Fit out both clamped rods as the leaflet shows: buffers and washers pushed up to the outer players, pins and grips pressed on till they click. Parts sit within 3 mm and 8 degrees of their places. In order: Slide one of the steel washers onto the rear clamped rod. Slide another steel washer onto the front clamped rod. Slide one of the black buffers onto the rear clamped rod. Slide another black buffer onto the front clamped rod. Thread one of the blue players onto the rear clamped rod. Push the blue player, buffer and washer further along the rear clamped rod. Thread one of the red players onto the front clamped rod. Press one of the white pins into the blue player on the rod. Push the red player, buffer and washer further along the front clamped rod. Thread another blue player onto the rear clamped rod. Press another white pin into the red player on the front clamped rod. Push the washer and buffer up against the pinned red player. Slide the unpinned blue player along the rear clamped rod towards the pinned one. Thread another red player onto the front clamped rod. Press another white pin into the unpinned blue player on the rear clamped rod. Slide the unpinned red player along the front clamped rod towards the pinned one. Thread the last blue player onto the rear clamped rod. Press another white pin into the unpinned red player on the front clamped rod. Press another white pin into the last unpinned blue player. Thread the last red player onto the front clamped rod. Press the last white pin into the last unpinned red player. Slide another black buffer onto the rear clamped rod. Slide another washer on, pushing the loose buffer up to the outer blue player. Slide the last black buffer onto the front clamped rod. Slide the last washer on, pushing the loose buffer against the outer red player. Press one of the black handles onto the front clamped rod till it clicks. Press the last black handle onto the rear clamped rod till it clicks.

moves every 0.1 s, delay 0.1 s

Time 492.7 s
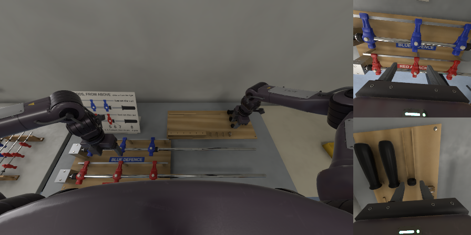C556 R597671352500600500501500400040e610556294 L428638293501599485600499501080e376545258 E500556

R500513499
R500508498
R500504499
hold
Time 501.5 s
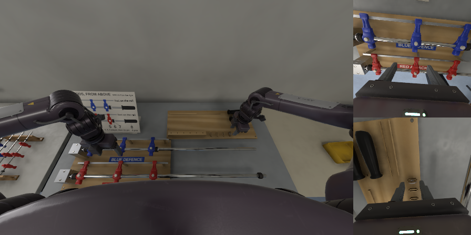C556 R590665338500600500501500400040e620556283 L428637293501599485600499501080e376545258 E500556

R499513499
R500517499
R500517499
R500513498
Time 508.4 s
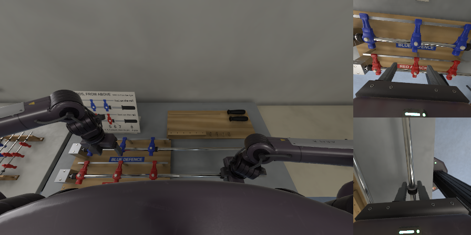C556 R556659274500600500502500400027e624560276 L428638294501599485600500501080e376545258 E500556

R446500498
R446499498e435516557
R446499498e426502553
R446499498e424495542
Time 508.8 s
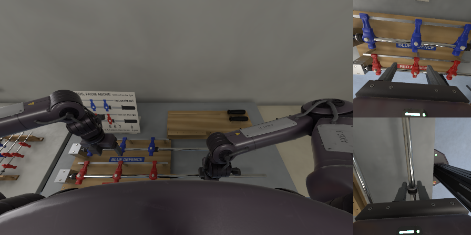C556 R532659274500600501501501400027e596567301 L428638294501599485600500501080e376545258 E500556

R446499498e428492530
R446499498e430489521
R447500498e435488513
R449500497e444494504
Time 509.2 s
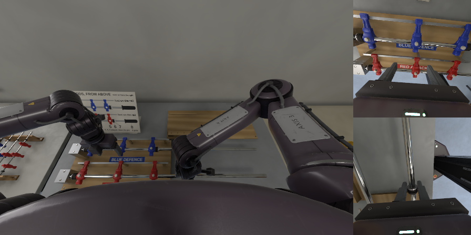C556 R509659274500600500501500400027e565563311 L429638293501599485600499501080e377545258 E500556

R454499497e450495499
R460499497e459494497
R472499497e474496497
R483499498
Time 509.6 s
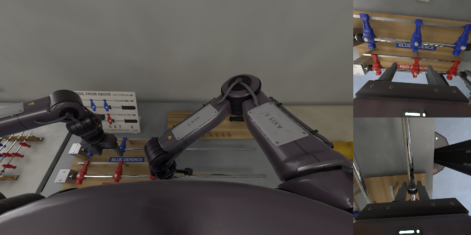C556 R492659273501600500501500400027e547560310 L429638293501599485600499501080e377545258 E500556

R489499498
R492499498
R496499498
hold
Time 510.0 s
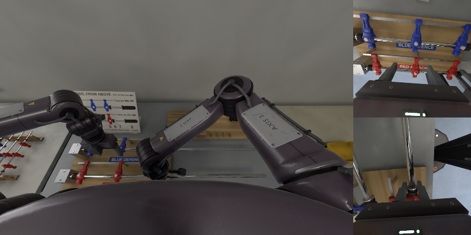C556 R488659273500600500501500400027e544561310 L429638293501599485600499501080e377545258 E500556

hold
hold
R501499498499500500513
hold
hold
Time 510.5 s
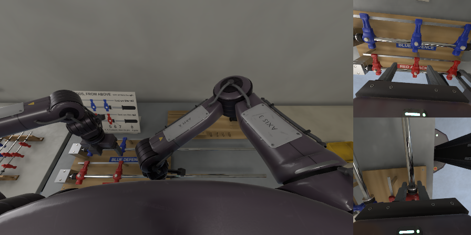C556 R488659273501600500501500400027e544561310 L429638293501599485600499501080e377545258 E500556

hold
hold
R502500500 L501499499
R502494500
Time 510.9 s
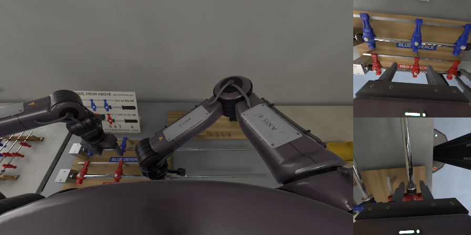C556 R488659273501600500501500400040e544561310 L429638294501599485600499501080e377545259 E500556

R501484500
R505476503e505479504
R514474509e513467506
R524479518500500500503e527472506
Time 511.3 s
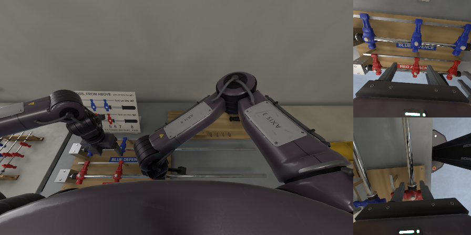C556 R489651275500600500501500400040e547552311 L429637294501599485600499501080e377545258 E500556

R535490526e543483505
R541498531e550489503
R543501533e551489499 Le501501501
R543501532
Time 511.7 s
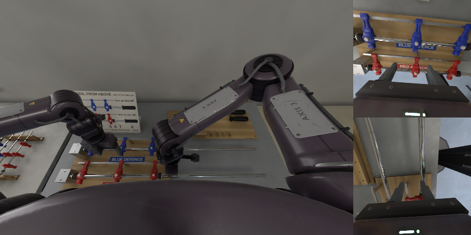C556 R504649287500600499501499400043e568547312 L429639294501599485600499501080e377546259 E500556

R542500532
R541499532
R542500532
R543501533e538491484
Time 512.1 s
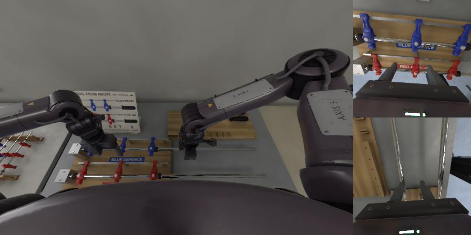C556 R522648302500600499501499400043e588542307 L429637293501599485600499501080e376545258 E500556

R543501533e535491483
R542500533e530494483
R542501532
R542502532501500500500e526507483
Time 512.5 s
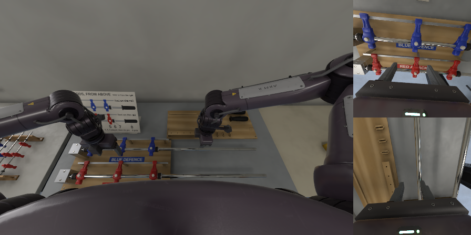C556 R542648319500600499501499400043e602539300 L428637293501599485600499501080e376545258 E500556

R542503532
R543504532
R542504532
R541506532
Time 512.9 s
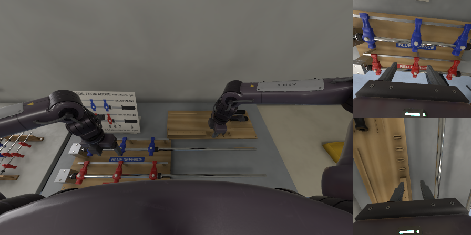C556 R558650331500600500501500400043e610542294 L428637293501599485600499501080e376545258 E500556

R541507532
R541506532e501510500
R541506532
R542507532
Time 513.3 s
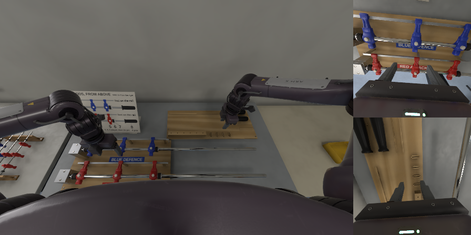C556 R579654348500600500501500400043e611545293 L428638293501599485600499501080e376545258 E500556

R541506532
R539507531e487516512
R537509529
R529513521
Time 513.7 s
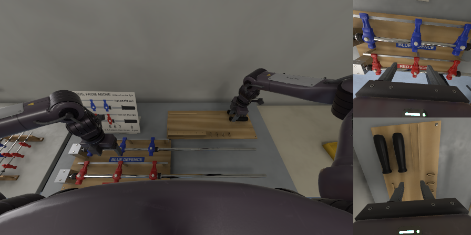C556 R594657361500600500501500400043e606551297 L428638293501599485600499501080e376545258 E500556

R516516512
R506514504
hold
R500500498
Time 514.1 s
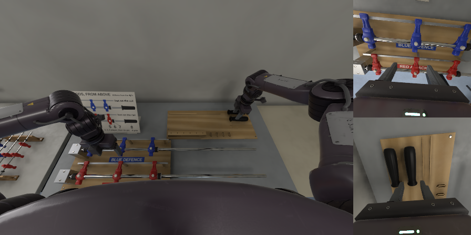C556 R601663365500600500501500400043e602555300 L428638293501599485600499501080e376545257 E500556

hold
hold
hold
R500508499
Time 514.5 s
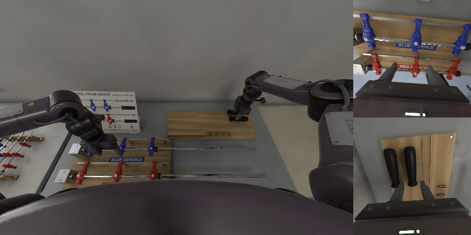C556 R601663365500600500501500400043e602555300 L428637293501599485600499501080e376545258 E500556

R500517498
R500523498
R500523499
R500518498
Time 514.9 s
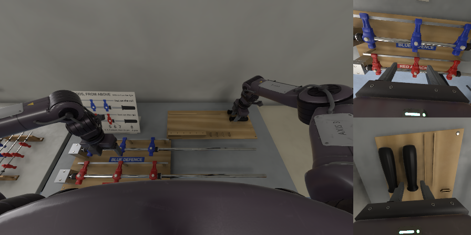C556 R601672365500600500501500400043e598562301 L428638293501599485600499501080e376545258 E500556

R500510498
R500504499
hold
hold
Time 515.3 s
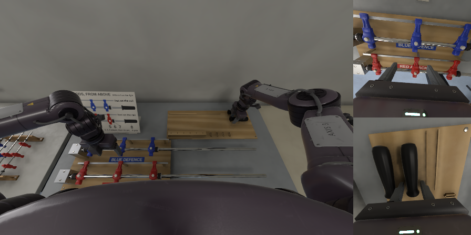C556 R601676365500600500501500400043e596564302 L428638293501599485600499501080e376545257 E500556

R500498498500500500472
hold
hold
hold
hold
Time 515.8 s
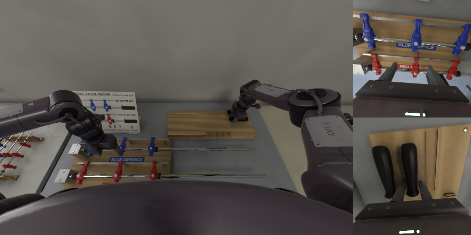C556 R601675365500600500501500400029e597564302 L428638293501599485600499501080e376545257 E500556

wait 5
R500499498
hold
hold
R500491498
R501481497
R503470494
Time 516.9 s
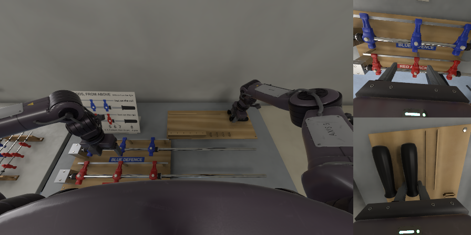C556 R600673365500600500501500400029e599561301 L428638293501599485600499501080e376545257 E500556

R506465487
R513473474
R520486461e534483474
R524495453e534487468
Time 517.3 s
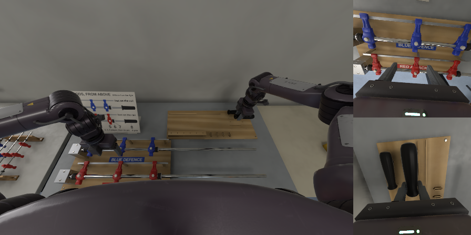C556 R605661357500600500501500400029e613551291 L428638293501599485600499501080e376545257 E500556

R524498451e533495463
R525499451e530501457
R525499451
R522499450
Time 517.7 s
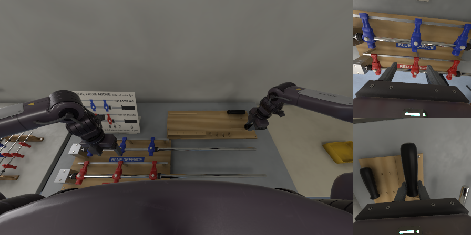C556 R616660336500600500501500400029e627550272 L428637293501599485600499501080e376545258 E500556

R519499448
R513499447
R508499446
R504499445
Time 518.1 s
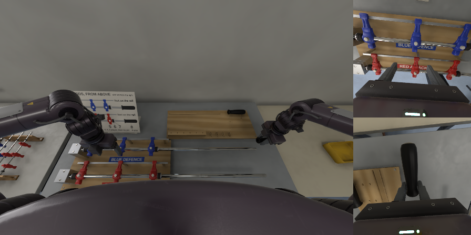C556 R623660314500600500501500400029e634551249 L428637294501599485600499501080e376545258 E500556

R501499445
R500499445
R499499446
R498499451
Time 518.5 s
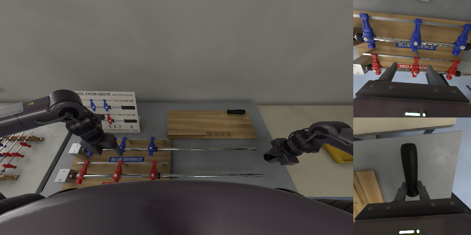C556 R624660290500600500501500400029e634552225 L428637294501599485600499501080e376545258 E500556

R496499459
R492500474
R490500488
R493499497
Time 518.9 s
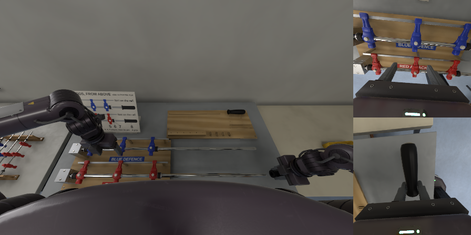C555 R622660276500600500501500400029e632550215 L428637294501599486600499501080e376545259 E500556

R497499499
hold
hold
hold
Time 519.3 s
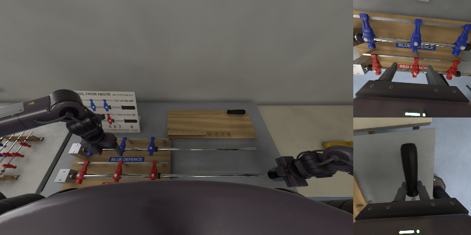C556 R621660275500600500501500400029e631550214 L428637294501599485600499501080e376545259 E500556

hold
hold
hold
hold
R494500499
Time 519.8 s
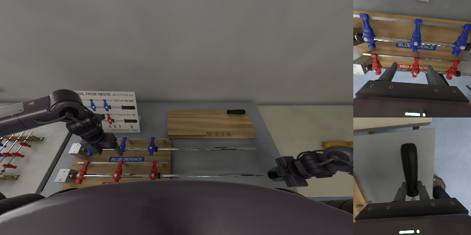C555 R621660275500600500501500400029e631550214 L428637294501599485600499501080e376545259 E500556

R488500499
R487500499
R490499499
R493499499
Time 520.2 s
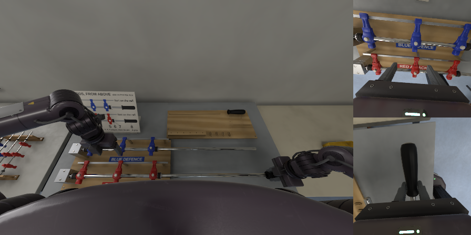C555 R616660275500600500501500400029e632550215 L428637294501599485600499501080e376545259 E500556

R494499499
R492499499
R488499499
R480500499
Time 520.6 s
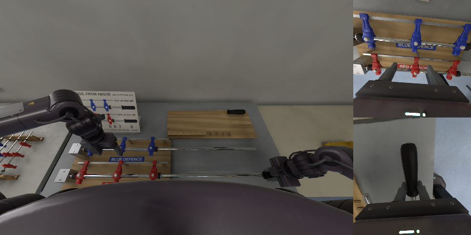C555 R612660275500600500501500400029e632550216 L428637294501599485600500501080e376545259 E500556

R473499499
R471499499
R471500499
R470500499
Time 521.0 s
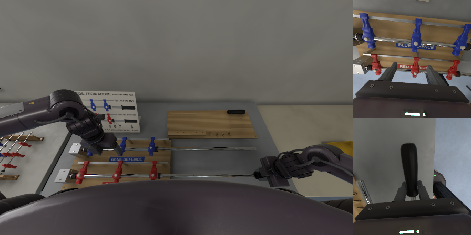C555 R601660275500600500501500400029e634550223 L428637294501599485600499501080e376545259 E500556

R471499499
R478499499
R485499498
R488499498
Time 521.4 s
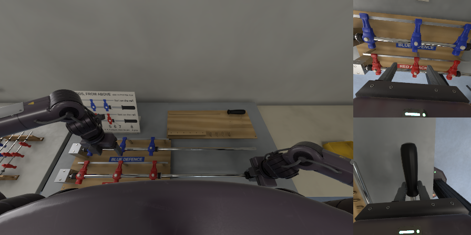C556 R591660275500600500501500400029e635551230 L428637294501599485600499501080e376545259 E500556

R489500499
R488500499
R485499499
hold
